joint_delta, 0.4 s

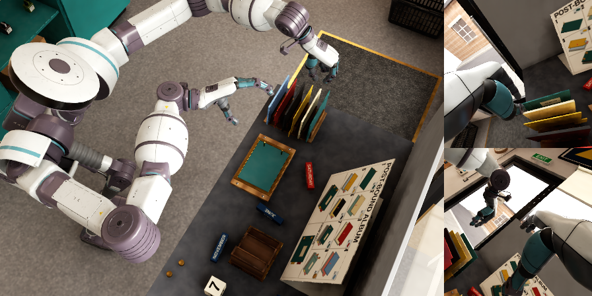R joints 149 24 -94 126 21 -85 80, 708 132 1159, 80 3 -59, 54 39 75, 119, tips 22 -22 146, 30 139 148, 6 139 150. L joints -48 126 106 86 73 -74 29, 902 356 1077, 8 -3 -100, -100 4 -8, 4, tips 21 -41 153, 24 -75 154, 9 -55 93. Torso joints 277. Base. Camera 845 -683 2372, -14 47 -87, 97 25 -1

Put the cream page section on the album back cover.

R496509471510413525501500t500500500i500500499m500501499 L486484448519489569524501t500501500i500500500m500500499 T503 B500500500
